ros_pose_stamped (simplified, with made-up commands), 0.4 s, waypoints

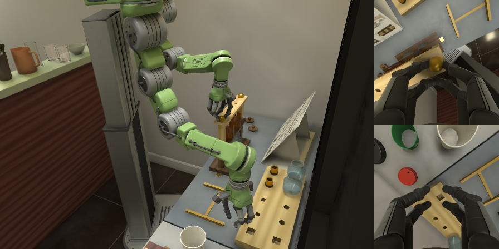R 369 -502 131, 0 0 -100, -48 88 0, 24, tips 19 -20 146, 18 20 147, -18 20 146, -18 -20 147. L 333 -53 273, -4 6 -100, -83 -56 0, 21, tips 18 17 146, 18 -20 146, -18 -4 141, -18 5 141. Base. Camera 277 -1140 878, -7 86 -51, 100 4 -6
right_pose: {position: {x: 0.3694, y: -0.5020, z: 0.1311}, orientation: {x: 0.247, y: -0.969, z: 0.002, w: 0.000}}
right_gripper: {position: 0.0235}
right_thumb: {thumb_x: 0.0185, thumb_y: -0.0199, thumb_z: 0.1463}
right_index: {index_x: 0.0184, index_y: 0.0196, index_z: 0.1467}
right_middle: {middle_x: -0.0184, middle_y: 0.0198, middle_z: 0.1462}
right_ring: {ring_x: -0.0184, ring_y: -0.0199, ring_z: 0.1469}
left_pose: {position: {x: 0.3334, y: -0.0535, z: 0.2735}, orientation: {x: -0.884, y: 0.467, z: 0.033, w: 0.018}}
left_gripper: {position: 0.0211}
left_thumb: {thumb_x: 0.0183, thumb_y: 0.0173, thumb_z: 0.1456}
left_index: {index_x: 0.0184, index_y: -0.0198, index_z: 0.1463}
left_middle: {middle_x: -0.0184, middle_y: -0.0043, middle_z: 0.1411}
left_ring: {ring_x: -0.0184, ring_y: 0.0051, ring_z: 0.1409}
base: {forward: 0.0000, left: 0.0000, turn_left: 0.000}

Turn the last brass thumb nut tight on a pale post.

right_pose: {position: {x: 0.3693, y: -0.5022, z: 0.1310}, orientation: {x: 0.247, y: -0.969, z: 0.002, w: 0.000}}
right_index: {index_x: 0.0184, index_y: 0.0195, index_z: 0.1467}
right_middle: {middle_x: -0.0184, middle_y: 0.0197, middle_z: 0.1463}
right_ring: {ring_x: -0.0184, ring_y: -0.0198, ring_z: 0.1470}
left_pose: {position: {x: 0.3333, y: -0.0538, z: 0.2742}, orientation: {x: -0.884, y: 0.466, z: 0.033, w: 0.017}}
left_gripper: {position: 0.0251}
left_thumb: {thumb_x: 0.0183, thumb_y: 0.0197, thumb_z: 0.1452}
left_index: {index_x: 0.0184, index_y: -0.0222, index_z: 0.1461}
left_middle: {middle_x: -0.0184, middle_y: -0.0065, middle_z: 0.1413}
left_ring: {ring_x: -0.0184, ring_y: 0.0073, ring_z: 0.1411}
base: {forward: -0.0001, left: -0.0001, turn_left: 0.000}
